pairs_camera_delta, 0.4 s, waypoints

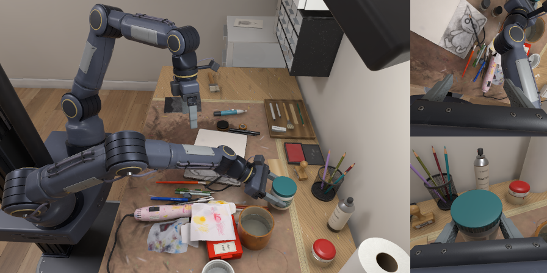R 245 181 894, 86 50 12, -28 66 -69, 69. L -48 -60 854, 4 87 50, 28 47 -84, 97. Camera 830, 0 -73 -68

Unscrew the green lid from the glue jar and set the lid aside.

R: position x=-80 y=-30 z=-11 rotation rx=-0.5 ry=-3.2 rz=-2.9 grip=-10 | L: position x=+2 y=+1 z=+0 rotation rx=+3.8 ry=+4.3 rz=+3.7 grip=-3
